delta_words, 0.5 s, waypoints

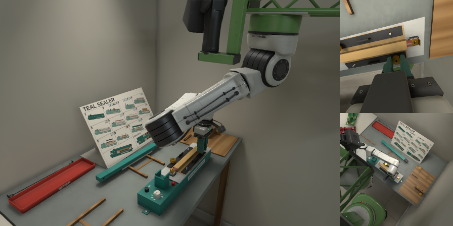R 165 528 885, 0 100 0, 56 0 83, 23. Base. Camera 617, 1 37 93, 100 -3 0

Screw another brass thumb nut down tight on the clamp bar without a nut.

R down 1 cw 61 close 23 B500500500
